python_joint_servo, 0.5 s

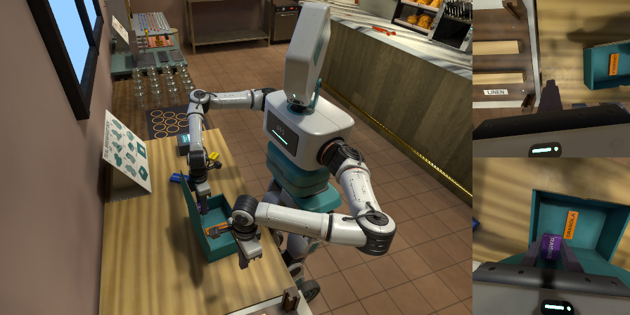R joints 96 17 -106 89 -84 76 -108, 466 -46 105, 0 0 -100, 3 100 0, 45. L joints 109 58 -106 103 -81 88 -138, 454 300 196, 0 0 -100, -3 -100 0, 0. Torso joints 367. Base. Camera 681 703 1008, -34 -69 -64, -90 44 0
right.servo_j([1.674, 0.300, -1.856, 1.561, -1.467, 1.318, -1.883])
right.gripper.move(0.045)
left.servo_j([1.895, 1.006, -1.853, 1.801, -1.406, 1.529, -2.406])
left.gripper.move(0.000)
torso.move(0.367)
base.move(0.000, 0.000, 0.000)

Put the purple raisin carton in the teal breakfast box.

right.servo_j([1.620, 0.301, -1.893, 1.590, -1.528, 1.263, -1.839])
right.gripper.move(0.043)
left.servo_j([1.895, 1.006, -1.853, 1.800, -1.406, 1.529, -2.407])
